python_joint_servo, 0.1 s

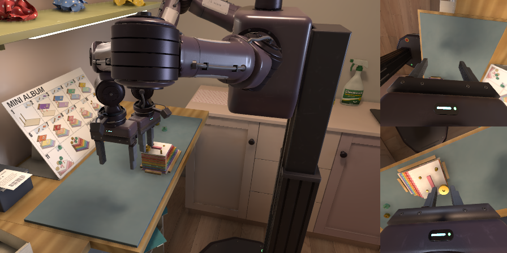R joints 114 -10 -127 96 -47 20 -149, 396 78 108, 0 0 -100, 26 97 0, 33. L joints 118 61 -124 121 -76 7 56, 402 270 167, 0 0 -100, 100 -2 0, 80. Torso joints 794. Base. Camera 68 868 615, 20 -87 -46, -97 -23 2
right.servo_j([1.996, -0.181, -2.208, 1.671, -0.822, 0.344, -2.604])
right.gripper.move(0.033)
left.servo_j([2.065, 1.062, -2.166, 2.115, -1.319, 0.117, 0.980])
left.gripper.move(0.080)
torso.move(0.794)
base.move(0.000, 0.000, 0.000)

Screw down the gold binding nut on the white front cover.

right.servo_j([2.001, -0.186, -2.214, 1.672, -0.814, 0.350, -2.637])
right.gripper.move(0.019)
